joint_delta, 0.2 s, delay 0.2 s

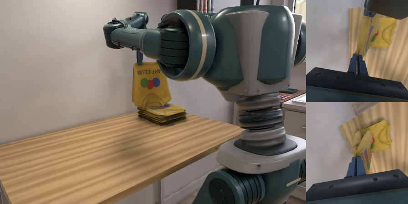R joints 110 12 -104 59 -75 78 133, 619 -60 1096, 24 9 -97, -97 -2 -25, 3. L joints 97 12 -78 59 81 -92 -43, 618 60 1100, 26 -7 -96, -97 -2 -25, 5. Torso joints 404. Base. Camera -476 596 1186, 85 -47 -23, -49 -87 -2

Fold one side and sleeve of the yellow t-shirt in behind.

R506487504478505513499501 L509496507480505492477501 B500500500
